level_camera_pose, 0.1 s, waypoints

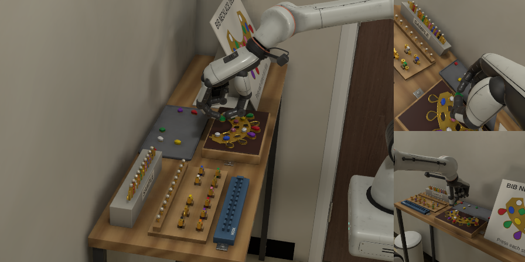R 91 750 1519, -1 100 1, -99 -1 -10, 0, tips 25 50 155, 26 80 157, 9 63 94, -14 59 84, -30 58 76. Base. Camera 1685, 2 46 89, 100 -4 0
R523687630499600501401499490000t500500500i500500500m500500500r500500500l500500500 B500500500

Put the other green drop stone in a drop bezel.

R537698624500600501401501485000t500503499i500498499m500499501l500500501
